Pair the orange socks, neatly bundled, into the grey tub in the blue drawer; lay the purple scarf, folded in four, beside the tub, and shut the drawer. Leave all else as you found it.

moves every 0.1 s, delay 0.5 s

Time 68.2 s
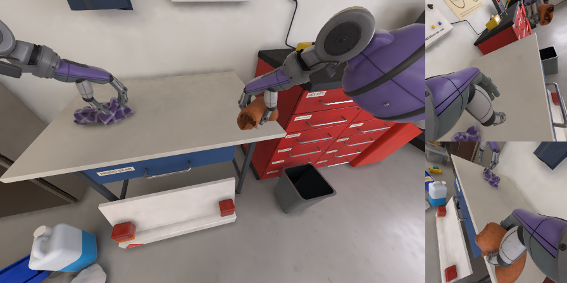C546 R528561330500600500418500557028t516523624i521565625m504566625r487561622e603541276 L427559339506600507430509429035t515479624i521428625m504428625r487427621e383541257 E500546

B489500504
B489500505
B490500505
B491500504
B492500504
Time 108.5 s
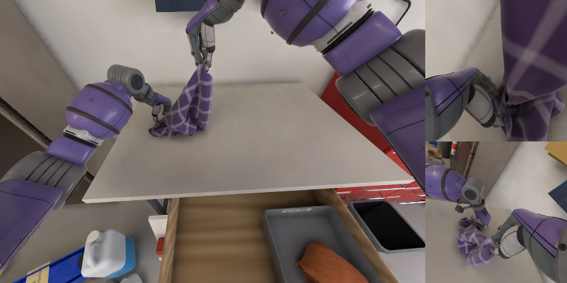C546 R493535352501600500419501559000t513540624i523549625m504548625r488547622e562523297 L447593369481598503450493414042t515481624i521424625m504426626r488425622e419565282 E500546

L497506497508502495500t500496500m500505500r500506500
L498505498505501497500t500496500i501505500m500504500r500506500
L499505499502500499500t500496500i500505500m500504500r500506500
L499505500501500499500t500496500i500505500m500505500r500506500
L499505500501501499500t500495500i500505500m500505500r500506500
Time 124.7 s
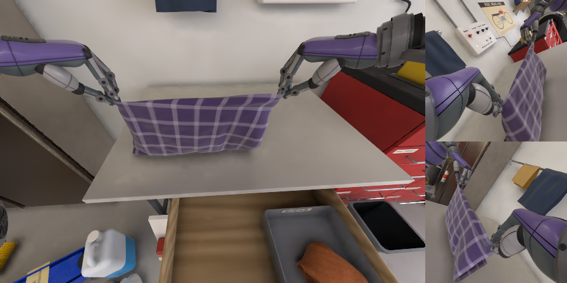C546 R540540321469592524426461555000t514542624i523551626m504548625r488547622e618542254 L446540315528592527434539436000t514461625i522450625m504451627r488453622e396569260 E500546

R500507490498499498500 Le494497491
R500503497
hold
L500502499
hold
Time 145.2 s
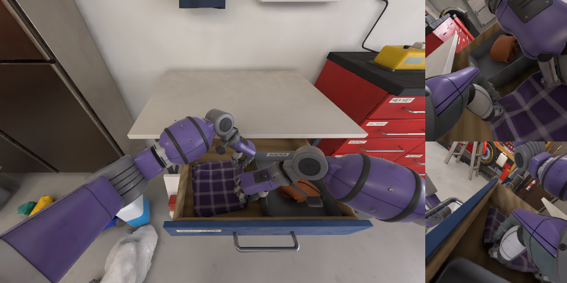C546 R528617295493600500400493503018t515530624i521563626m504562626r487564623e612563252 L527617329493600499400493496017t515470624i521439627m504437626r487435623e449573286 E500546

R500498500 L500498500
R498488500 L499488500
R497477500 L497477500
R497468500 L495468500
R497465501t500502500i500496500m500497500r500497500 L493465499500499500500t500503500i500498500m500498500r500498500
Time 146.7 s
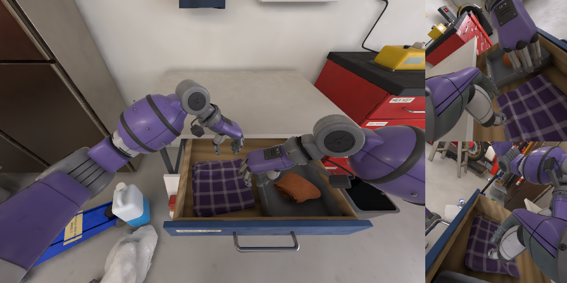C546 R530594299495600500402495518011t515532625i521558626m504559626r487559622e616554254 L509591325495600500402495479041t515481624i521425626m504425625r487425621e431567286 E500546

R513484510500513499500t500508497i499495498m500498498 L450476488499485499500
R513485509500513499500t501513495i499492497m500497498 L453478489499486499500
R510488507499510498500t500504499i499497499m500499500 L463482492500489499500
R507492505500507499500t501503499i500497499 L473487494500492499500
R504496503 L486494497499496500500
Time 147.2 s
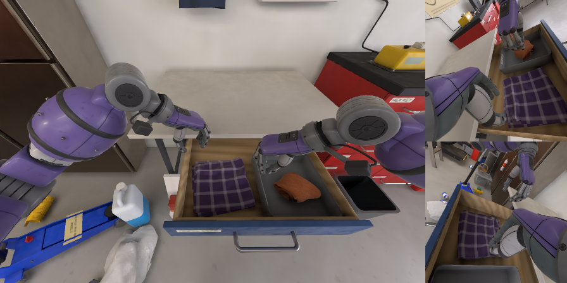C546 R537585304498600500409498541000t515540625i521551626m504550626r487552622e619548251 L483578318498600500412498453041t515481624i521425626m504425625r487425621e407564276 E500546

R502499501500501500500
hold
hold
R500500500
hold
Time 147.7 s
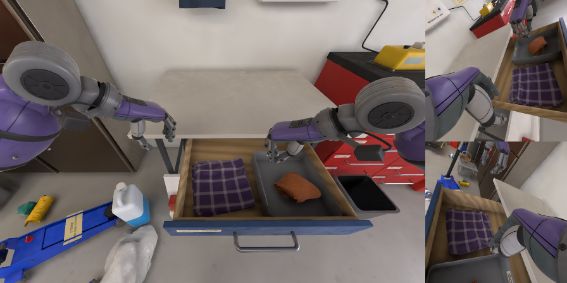C546 R543579308499600500418499557000t515541624i521551626m504550625r487551622e620544249 L463569314500600500423501436041t515481624i521425626m504425625r487425621e391557262 E500546

B497500500
B488499500
L500499499 B475497500
B461496500
B449495500
B441494500
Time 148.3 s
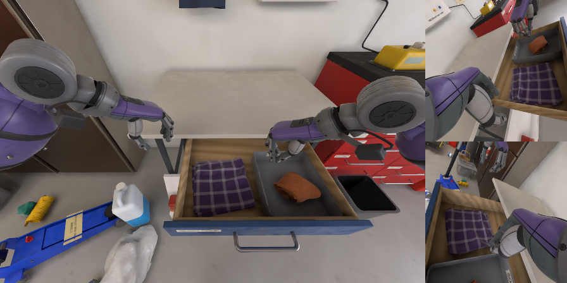C546 R543579308500600500418500557000t515541624i521551626m504549625r487551622e620544249 L463569313500600499424500436041t515481624i521425626m504425625r487425621e390556261 E500546

B437493500
Rt500503499 B435493500
B436493500
B441494500
B449495500
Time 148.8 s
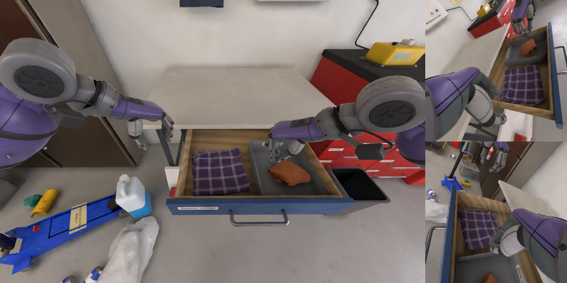C546 R543579308500600500418500557000t515541624i521551626m504549625r487551622e620544252 L463569313500600499424499436041t515481624i521425626m504425625r487425621e390556265 E500546

B458496501
B470497501
B485499500
hold
hold
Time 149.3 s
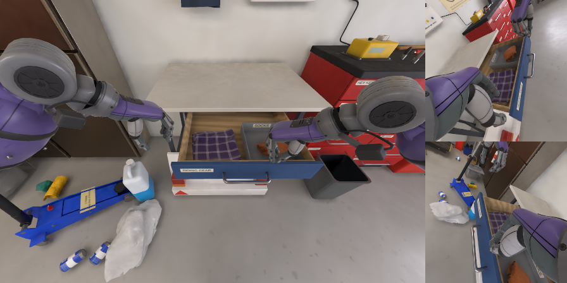C546 R543579308500600500418500557000t515541624i521551626m504549625r487551622e620544252 L463569314500600500424500436041t515481624i521425626m504425625r487425621e390556265 E500546

hold
hold
hold
hold
R499501500500501500500t501504499
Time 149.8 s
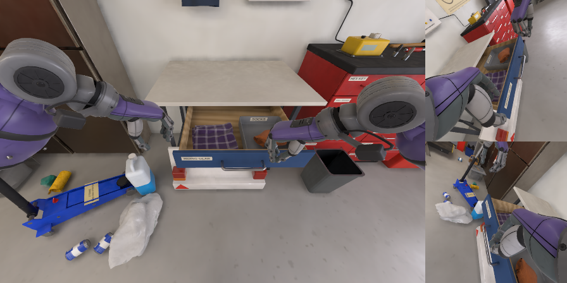C546 R543579308500600500418500557000t514541624i521551626m504549625r487551622e620544249 L463569313500600500424500435041t515481624i521425626m504425625r487425621e390556261 E500546

R497505500501504501500
R494511500501508501500
R491518500502513501500
R489523500502517502500t501503499
R487525499502518502500
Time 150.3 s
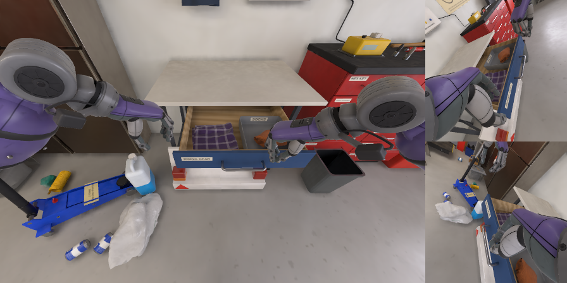C546 R543579308500600500418500557000t514541624i521551626m504549625r487551622e620544249 L463569313500600500424500436041t515481624i521425626m504425625r487425621e390556262 E500546

R487525499503519502500
R488526500503519502500
R490525501504518503500
R494525501506515503500
R496524500509512503500
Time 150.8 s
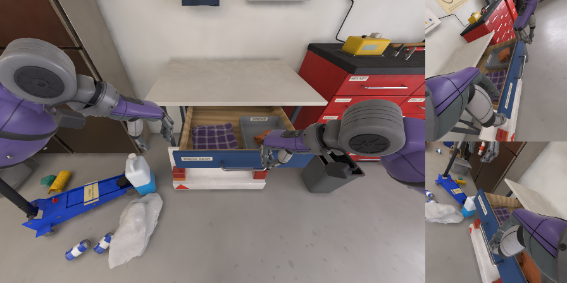C546 R539587308498600503431496573000t515541624i521551626m504549625r487551622e620547249 L463569313500600500424500436041t515481624i521425626m504425625r487425621e390556262 E500546

R498522500510510503500
R499522501510509503500
R500523501510509503500
R500524501510510503500e494520487
R500523502511510503500
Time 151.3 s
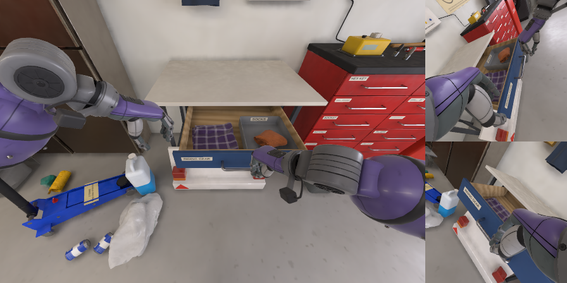C546 R534600308495599511456488589000t515541624i521551626m504549625r487550622e616558249 L463569313500600500424500436041t515481624i521425626m504425625r487425621e390556262 E500546

R500521504511509503500
R500518511509508503500
R500512519508507502500
R500507527507505501500
R500503531505504500500
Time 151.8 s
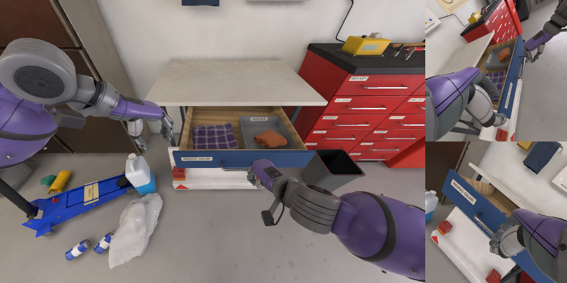C546 R533612309492595529474470592000t515541624i521551626m504549625r487550622e613568242 L463569313500600500424500436041t515481624i521425626m504425625r487425621e390556262 E500546

R500501534505503500500t500504499
R501500537504503501500e488507516
R501500538504502501500e488504519
R501500541502502500500e487503521
R501500546e485502525
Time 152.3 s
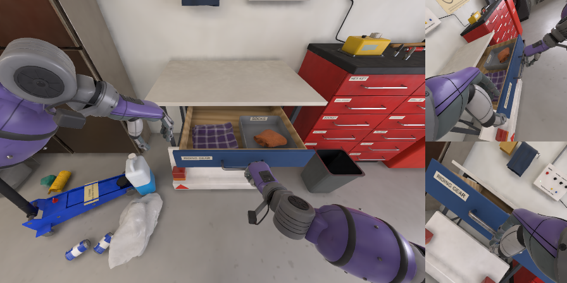C546 R533619320493589544487455588000t515540624i521551626m504547624r487549621e606580241 L463569313500600500424500436041t515481624i521425626m504425625r487425621e390556262 E500546

R501500550e484499528
R501500553e483497530
R501500553e481496530
R501500552e480495530
R501499553501500500500e477494531
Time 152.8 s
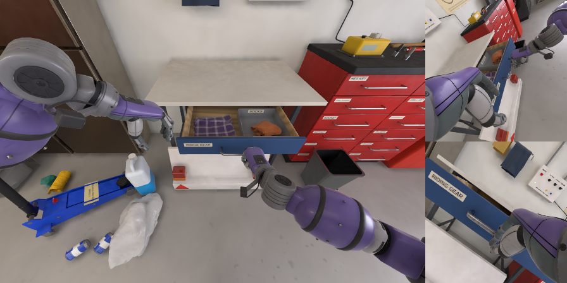C546 R533619339494587549490451586000t515540624i521551626m504546624r487549621e599583250 L463569313500600500424500436041t515481624i521425626m504425625r487425621e390556262 E500546

R501499553e476492531
R501499551e473490531
R501499547
R501499540
R501499532
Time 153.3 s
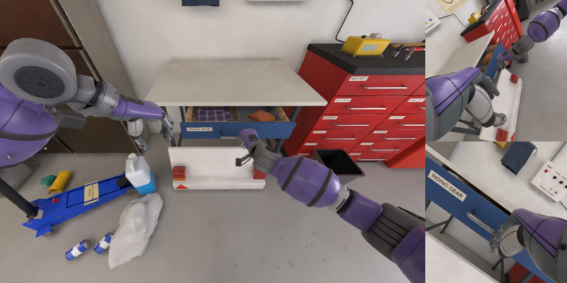C546 R532619363495587549490451586000t515540624i521551626m504546624r487549621e591581263 L463569313500600500424500436041t515481624i521425626m504425625r487425621e390556262 E500546

R501499524
R501499519
R501499518
R501500519
R501500517
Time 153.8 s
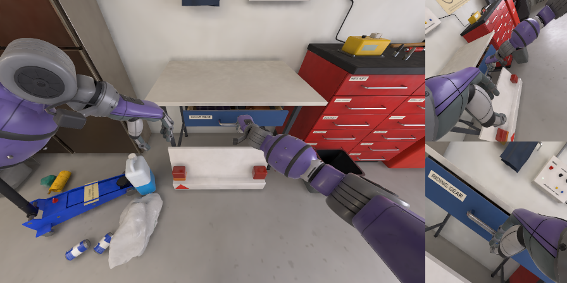C546 R532619387494587550490450586000t515540624i521551626m504546624r487550621e576576279 L463569313500600500424500436041t515481624i521425626m504425625r487425621e390556262 E500546

R501500511
hold
hold
hold
hold
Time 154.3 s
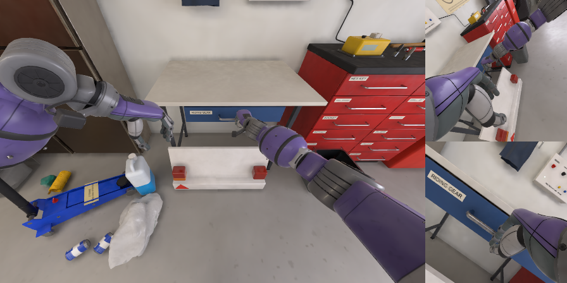C546 R533619396494587550490450586000t515540624i521551626m504546624r487550621e569573284 L463569313500600500424500436041t515481624i521425626m504425625r487425621e390556262 E500546

hold
hold
Rm499506503
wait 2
R502500491t500502499i500499500m499508503r500505502
R503498478t500492500i500509501m498517504r499512502
R505495465t500478501i501524502m498525504r500520501e539508478
R507489458499498500500t500473500i500527499m500524500r500528500
R510482461494494499500i499520499m501521499
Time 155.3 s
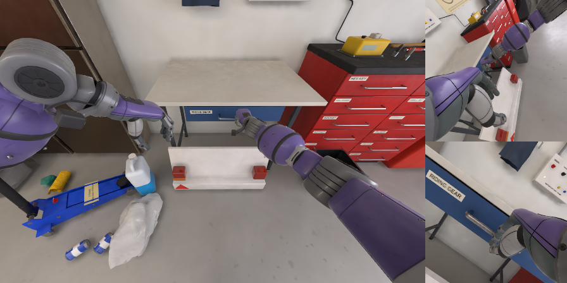C546 R532619397495586550491449586000t515540625i521551626m504543623r488547620e566572285 L463569313500600500424500436041t515481624i521425626m504425625r487425621e390556262 E500546

R513475466489490497500t500491499i499511497
R515467471486487496500m501506499
R518463469484486496500i500502499
R518462469484486497500
R516466471486487497500
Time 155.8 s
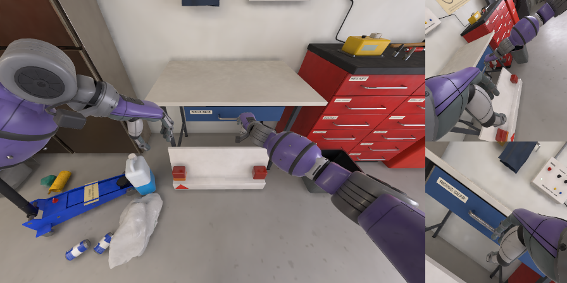C546 R535615382494587549489451586039t515519625i522573627m503572627r487573622e580575277 L463569313500600500424500436041t515481624i521425626m504425625r487425621e390556262 E500546

R513472477489489497500
R509479482491491498500
R504489490
hold
R501500499
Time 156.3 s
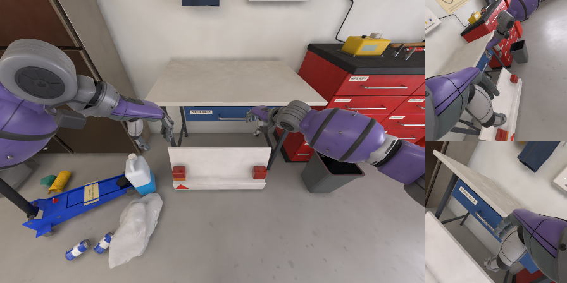C546 R544597365492597524465475590052t515514624i521580625m504581625r487580622e603552273 L463569313500600500424500436041t515481624i521425626m504425625r487425621e390556262 E500546

R501500500499500500500
hold
hold
hold
hold
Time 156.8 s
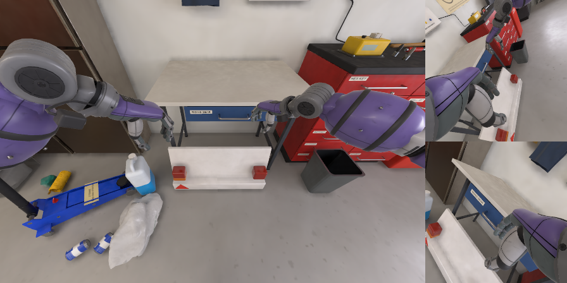C546 R546592360492598516458482589052t515514624i521580625m504581625r487580622e606547271 L463569313500600500424500436041t515481624i521425626m504425625r487425621e390556262 E500546

R500500501
hold
hold
hold
hold
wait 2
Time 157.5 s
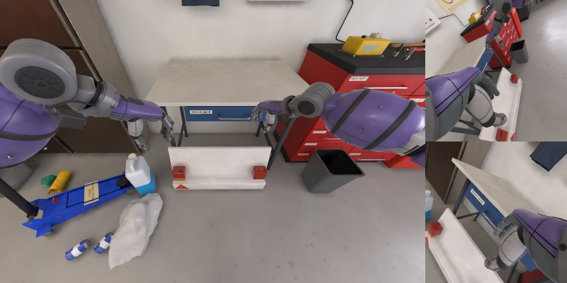C546 R547592360492599515458483589052t515514624i521580625m504581625r487580622e606546271 L463569313500600500424500436041t515481624i521425626m504425625r487425621e390556262 E500546

hold
hold
hold
hold
hold
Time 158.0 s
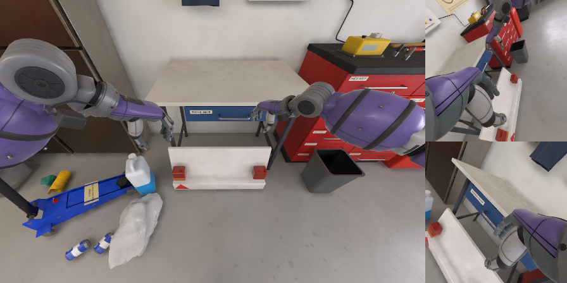C546 R547592360492599515458483589052t515514624i521580625m504581625r487580622e606546271 L463569313500600500424500436041t515481624i521425626m504425625r487425621e390556262 E500546

hold
hold
hold
hold
hold
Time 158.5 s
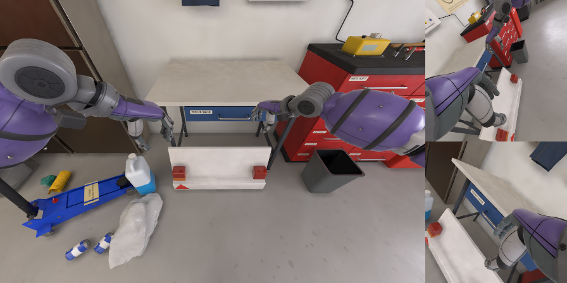C546 R547592360492599515458483589052t515514624i521580625m504581625r487580622e606546271 L463569313500600500424500436041t515481624i521425626m504425625r487425621e390556262 E500546

done
